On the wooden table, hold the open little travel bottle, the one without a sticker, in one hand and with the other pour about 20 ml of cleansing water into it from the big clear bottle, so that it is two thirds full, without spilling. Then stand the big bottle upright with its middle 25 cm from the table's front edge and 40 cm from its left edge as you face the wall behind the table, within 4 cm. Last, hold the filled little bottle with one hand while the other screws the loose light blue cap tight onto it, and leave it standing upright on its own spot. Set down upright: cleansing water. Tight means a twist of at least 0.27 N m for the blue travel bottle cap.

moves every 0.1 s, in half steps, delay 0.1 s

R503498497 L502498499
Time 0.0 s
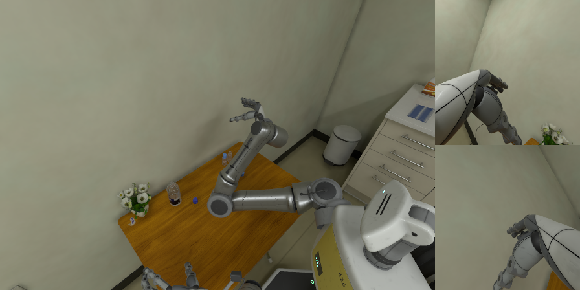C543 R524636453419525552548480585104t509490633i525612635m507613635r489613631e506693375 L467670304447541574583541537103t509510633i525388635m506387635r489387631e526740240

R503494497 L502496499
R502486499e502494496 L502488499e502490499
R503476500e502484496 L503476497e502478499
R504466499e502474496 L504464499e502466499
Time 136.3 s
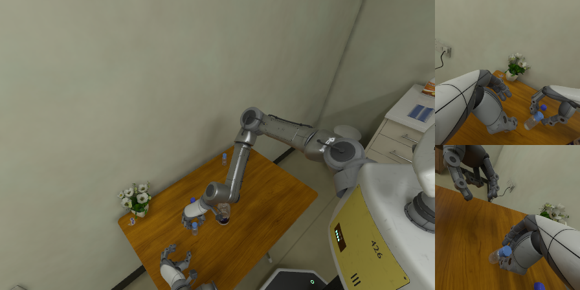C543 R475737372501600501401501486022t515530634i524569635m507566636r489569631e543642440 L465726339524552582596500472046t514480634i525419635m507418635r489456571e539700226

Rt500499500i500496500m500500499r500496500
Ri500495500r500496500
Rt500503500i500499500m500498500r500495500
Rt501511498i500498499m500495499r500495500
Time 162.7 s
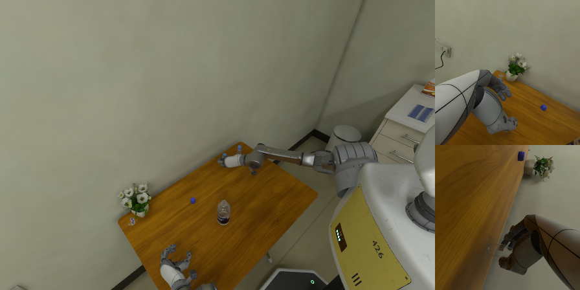C543 R513745482470550581406500465023t515530634i526568635m506569635r489546560e630694427 L465726339524552582596500472046t514480634i525419635m507418635r489456571e539700226

R502498499t500513496
Rt500513496
Rt500513497
Rt500513497
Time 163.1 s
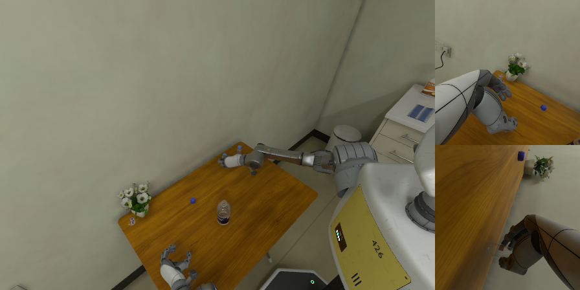C543 R513745482470550581406500465023t515530634i526568635m506570635r489546560e630694427 L465726339524552582596500472046t514480634i525419635m507418635r489456571e539700226

Rt500513497
Rt500513497
Rt500513497
Rt500513497
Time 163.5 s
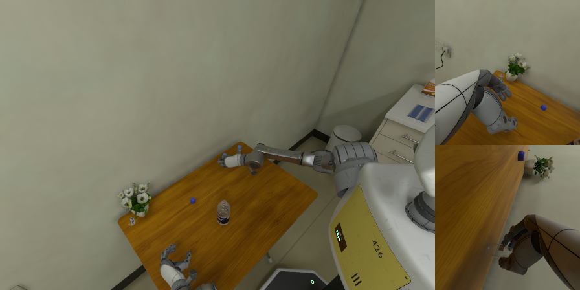C543 R513745482470550581406500465023t515530634i526568635m506569635r489546560e630694427 L465726339524552582596500472046t514480634i525419635m507418635r489456571e539700226

Rt500510498i499495499m500496499
Rt500504499i500498499m500499499
Rt500499500i500501500m500501500
hold
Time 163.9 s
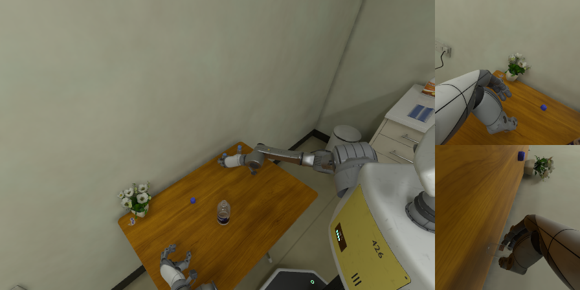C543 R513745482470550581406500465023t515530634i526569635m506570635r489546560e631694427 L465726339524552582596500472046t514480634i525419635m507418635r489456571e539700226

Rt500499500i500501500m500501500
Ri500501500m500501500
Rt500498500i500503500m500503500
Rt499494500i500508500m500506500r500499503
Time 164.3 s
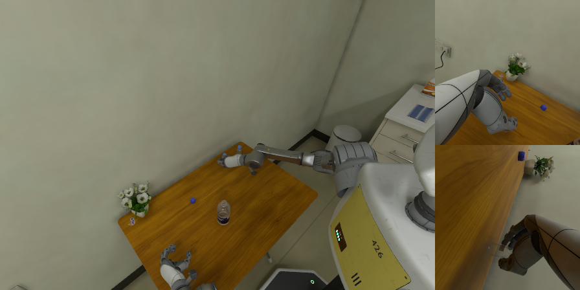C543 R513745482470550581406500465027t515528634i526570635m506571635r489546560e630694427 L465726339524552582596500472046t514480634i525419635m507418635r489456571e539700226

Rt499493500i500509500m500508500r500499506
Rt499496500i500506500r500499506
Rr500499506
Rr500499505
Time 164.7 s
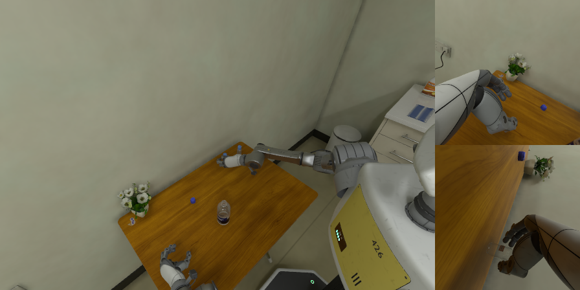C543 R513745482470550581406500465041t514522634i526579635m506579635r489545566e630694427 L465726339524552582596500472046t514480634i525419635m507418635r489456571e539700226

R502496496r500499504
R507492483
R513488470e515526463
R520476459497502500500
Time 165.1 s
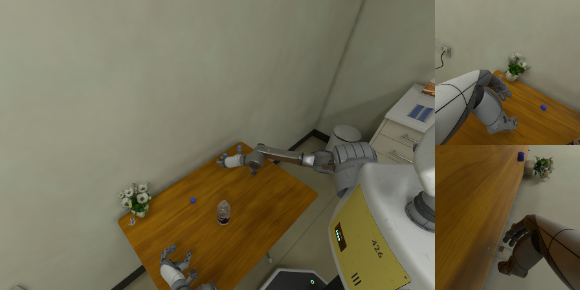C543 R513745482470550581406500465042t514522634i526579635m506580635r489544571e631694426 L465726339524552582596500472046t514480634i525419635m507418635r489456571e539700226

R526462456493506501500
R527454474486512502500
R529452496477518501500e506514476
R527452513472520501500e498506491
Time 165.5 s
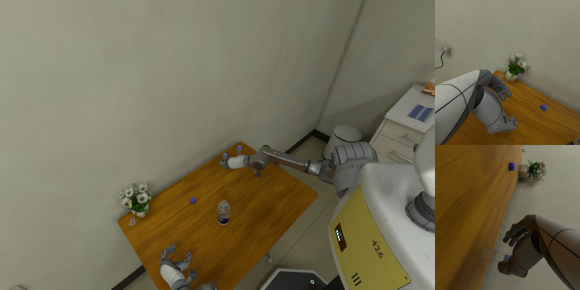C543 R518738473473555579405498469042t514522634i526579635m506580635r489544571e636700415 L465726339524552582596500472046t514480634i525419635m507418635r489456571e539700226

R526452520470522502500e492504499
R526454520470524502500e487502503
R527454522470524502500
R524458524470522502500
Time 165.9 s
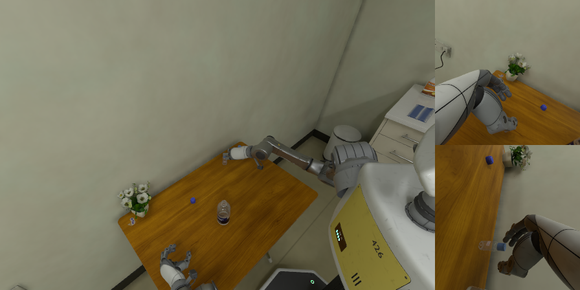C543 R524729477484571569401492485042t514522634i526579635m506580635r489544571e636701415 L465726339524552582596500472046t514480634i525419635m507418635r489456571e539700226

R521466527470522502500
R521472530470524502500
R520478533470524502500
R519484534470522502500
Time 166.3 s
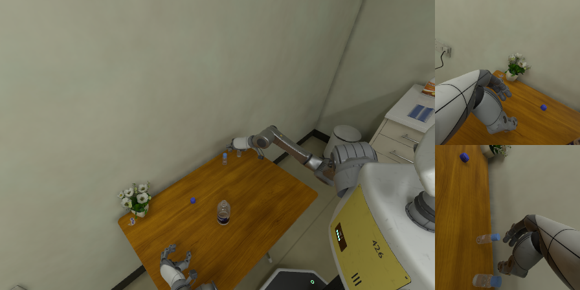C543 R529723482492585553401489504042t514522634i526579635m506580635r489544571e632700418 L465726339524552582596500472046t514480634i525419635m507418635r489456571e539700226

R517490535470522502500
R514496538472522501500
R513502539470522499500e471484531
R513506539470522502500e471484531
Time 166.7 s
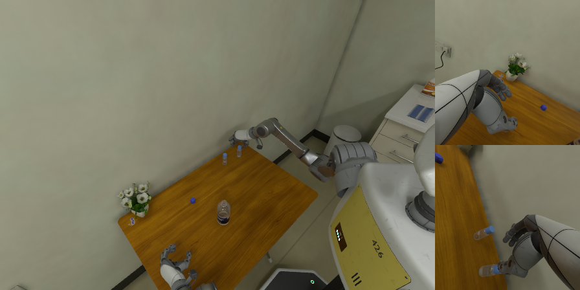C543 R533721489498594533403490523042t514522634i526579635m506580635r489544571e626699423 L465726339524552582596500472046t514480634i525419635m507418635r489456571e539700226

R514506541470522502500
R513506539473522502500
R510506536474520501500
R508504525482514500500
